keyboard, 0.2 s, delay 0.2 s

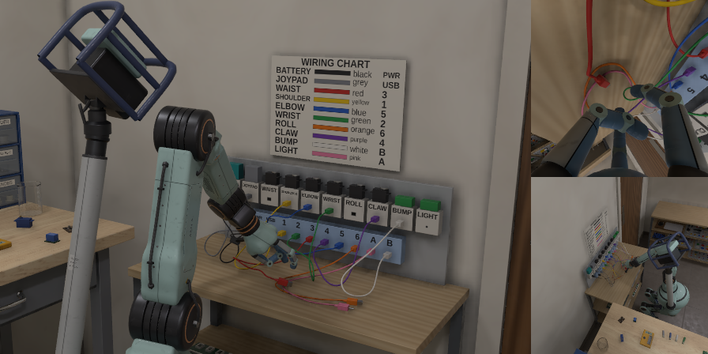R 58 593 1589, 58 76 28, 69 -65 33, 38, tips 0 28 102, 23 13 147, -23 13 147. Base. Camera 652, 0 22 98, 100 -1 0

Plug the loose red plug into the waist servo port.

> a2 f1 k1 e3 j1 x1
